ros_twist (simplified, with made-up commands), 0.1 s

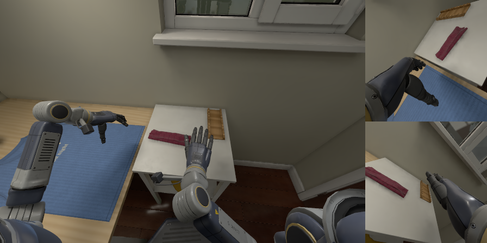R 370 -68 935, 44 -12 -89, 85 -25 46, 30, tips 56 104 74, 27 143 97, 5 154 102, -18 145 97, -40 123 85. L 500 276 938, 0 0 -100, -78 63 0, 96, tips 15 12 123, 21 -106 124, 4 -106 125, -12 -107 122, -28 -105 102. Base. Camera 111 -4 1423, 67 -4 -74, -6 -100 0

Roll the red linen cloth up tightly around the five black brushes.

finished: true
